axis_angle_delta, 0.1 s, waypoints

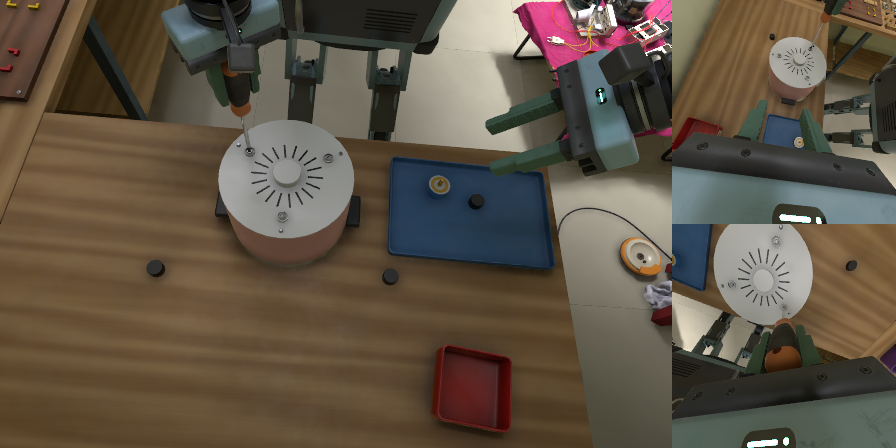R 348 -152 283, 0 0 -100, 61 -79 0, 33. L 425 165 323, 1 -71 -71, -100 -1 -1, 46. Base. Camera 718 -32 730, -40 4 -92, -7 100 7

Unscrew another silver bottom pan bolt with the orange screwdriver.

right position: 0.0 -0.1 -0.3; rotation: 0.00 0.02 1.00 27.6; gripper: 0.0
left position: 0.0 0.0 0.0; rotation: 0.71 -0.58 -0.41 0.3
base: 0.0 0.0 0.0
